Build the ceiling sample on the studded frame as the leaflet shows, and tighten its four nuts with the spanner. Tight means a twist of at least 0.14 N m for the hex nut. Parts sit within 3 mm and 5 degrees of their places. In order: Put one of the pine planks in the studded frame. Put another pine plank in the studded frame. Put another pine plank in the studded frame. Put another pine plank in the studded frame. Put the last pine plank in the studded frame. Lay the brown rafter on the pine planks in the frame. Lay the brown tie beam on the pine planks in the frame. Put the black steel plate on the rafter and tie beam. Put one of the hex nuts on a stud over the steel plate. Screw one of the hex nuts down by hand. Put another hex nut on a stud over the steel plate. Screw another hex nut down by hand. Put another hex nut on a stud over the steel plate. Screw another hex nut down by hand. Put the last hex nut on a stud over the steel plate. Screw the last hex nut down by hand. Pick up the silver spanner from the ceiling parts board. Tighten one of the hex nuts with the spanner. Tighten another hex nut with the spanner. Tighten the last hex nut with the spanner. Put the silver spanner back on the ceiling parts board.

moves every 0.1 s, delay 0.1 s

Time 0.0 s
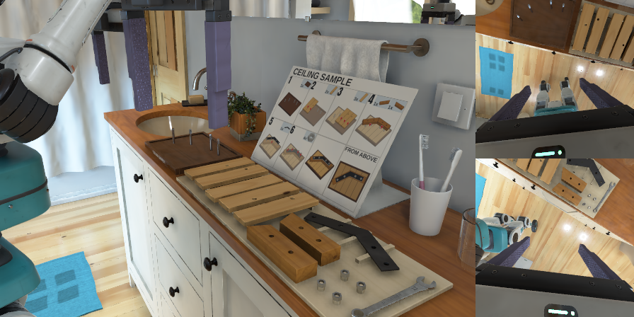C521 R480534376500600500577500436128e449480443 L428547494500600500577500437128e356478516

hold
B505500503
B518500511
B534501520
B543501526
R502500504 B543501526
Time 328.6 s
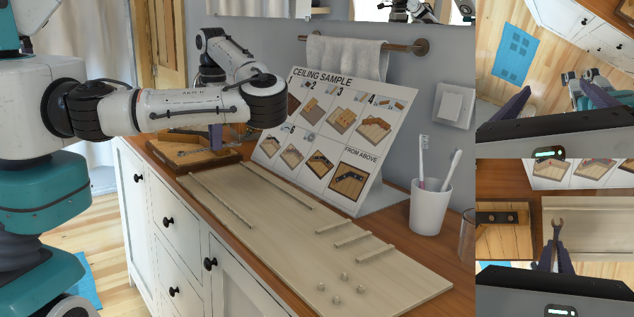C521 R487588494500600501537501407013e510543422 L337557544500600500591499458128e268516528

R529500455499498500500
R529499456
R528499457499499499500
R528500457499499499500
R529500456499499500500e480507462
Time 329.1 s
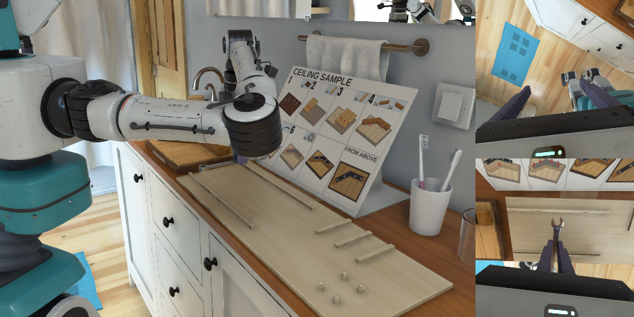C521 R503588469500600500540500408013e502545396 L337557544500600500591499458128e268516528

R529500456499499500500e479508466 Le501502501
R528500457499498500500e479503468
R528500457e476491469 Le500499501
R528500456500499499500e473484470
R528499456500499499500e475480476
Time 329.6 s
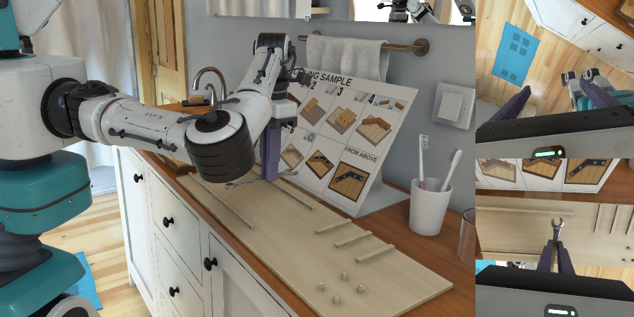C521 R518589445499600500542501409013e489543378 L337557544500600500591500458128e268517529

R529499456499499499500e477476481
R529500457499498499500e479473486
R529499457
R529499457500499499500
R529500456500499499500
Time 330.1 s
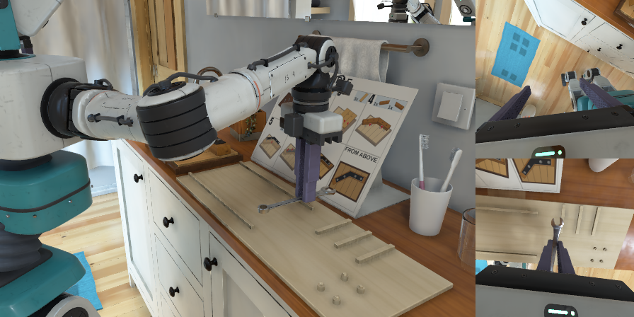C521 R534588421500600500544500410013e479534371 L337557544500600500591500458128e268517529

R528500456499499500500
R528500456499499500500
R529501457499498499500
R529502457
R528505458499499499500
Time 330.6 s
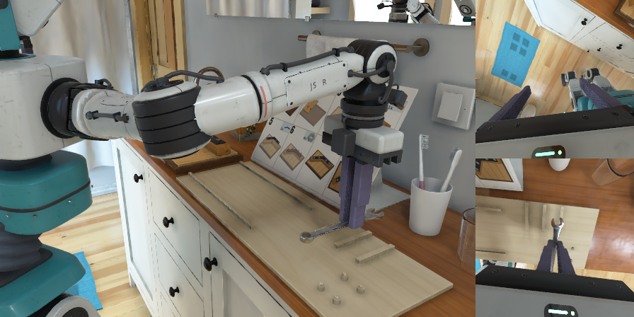C521 R550588396500600500547501412013e481533372 L337557544500600500591500458128e268517529

R525516463
R522528468499499500500
R517534476
R511534485
R506526494
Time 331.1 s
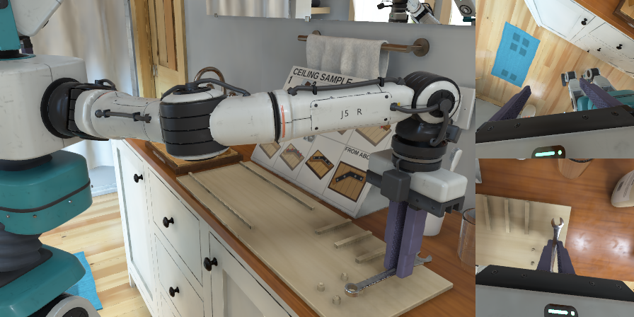C521 R561601378499600500548501412013e487538377 L337557544500600500591500458128e268517529

R502517499
R500509501
hold
hold
hold
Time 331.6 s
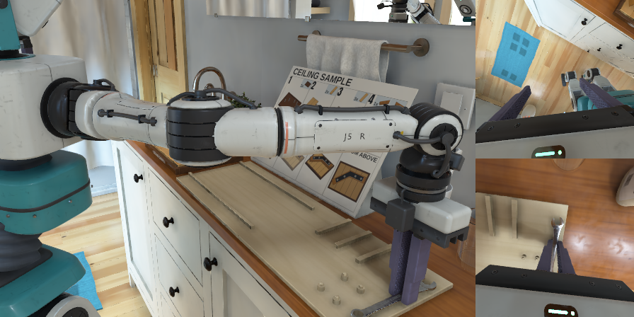C521 R562607377500600499548499412013e487539377 L337557544500600500591500458128e268517529

R500500500500500500500
hold
hold
hold
R500500500500500500521
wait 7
R500497501
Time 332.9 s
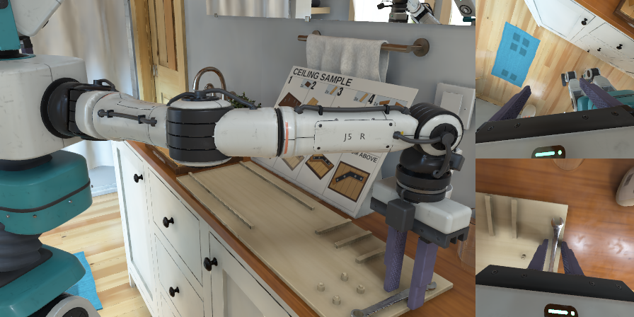C521 R562607377500600499548499412034e487539377 L337557544500600500591500458128e268517529

R500490501501500500500
R500481500
R499472499
R494466497
R486464492
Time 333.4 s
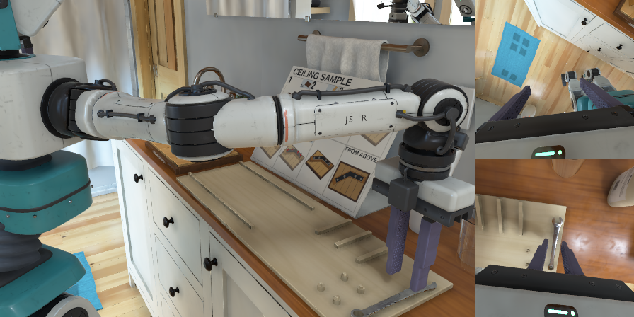C521 R561595376500600500548500412034e487536377 L337557544500600500591500458128e268517529

R480467488
R477473487
R479479488500500500500
R484485491
R490491494
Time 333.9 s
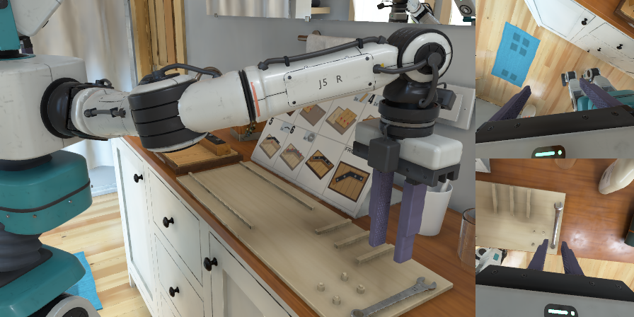C521 R550581370501600500548499412034e477531370 L337557544500600500591500458128e268517529

R496496498
R499499500
hold
hold
hold
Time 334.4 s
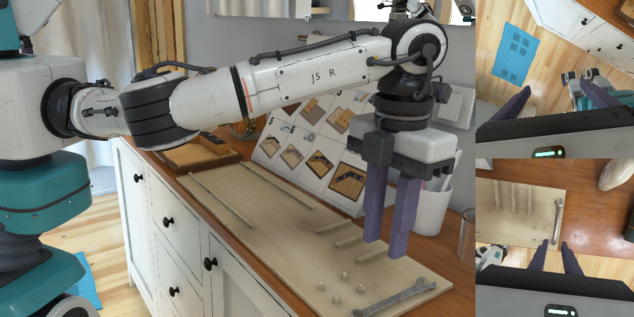C521 R549580370500600500548500412034e476530370 L337557544500600500591500458128e268517529

hold
hold
hold
hold
